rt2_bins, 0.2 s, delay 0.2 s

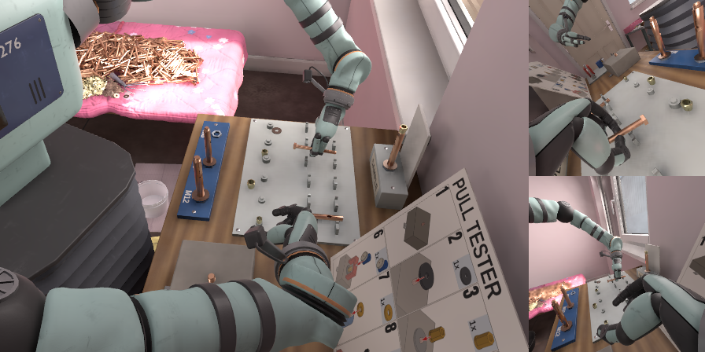R 437 95 176, -78 27 -57, 33 95 0, 21, tips 13 16 104, 13 62 106, 5 37 62. L 405 414 34, -18 -14 -97, -28 96 -8, 0, tips 14 -30 90, 16 -45 92, 5 -38 52. Base. Camera 576 -256 668, -27 64 -72, 90 43 4

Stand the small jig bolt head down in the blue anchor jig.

0 128 128 128 128 128 128 188 128 128 128 128 128 128 128 128 128 105 125 131 117 92 108 254 128 128 128 128 128 128 128 128 128 128 128 128
